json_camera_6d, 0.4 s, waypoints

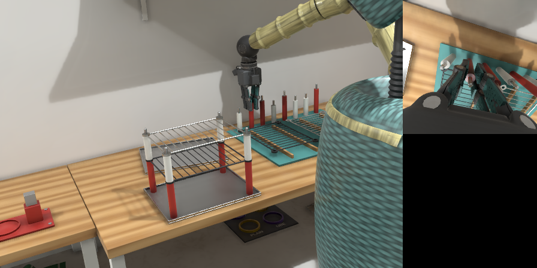R 196 -116 1772, 9 93 36, 91 -22 35, 16. Base. Camera 651, -8 -93 -36
{"arm": {"position": [0.196, -0.116, 1.772], "rotation": [-0.402, -0.300, 0.865, 0.911, -0.223, 0.346], "gripper": 0.016}, "base": [0.000, 0.000, 0.000]}

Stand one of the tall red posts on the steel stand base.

{"arm": {"position": [0.195, -0.134, 1.765], "rotation": [-0.403, -0.300, 0.865, 0.911, -0.225, 0.346], "gripper": 0.000}, "base": [0.000, 0.000, 0.000]}
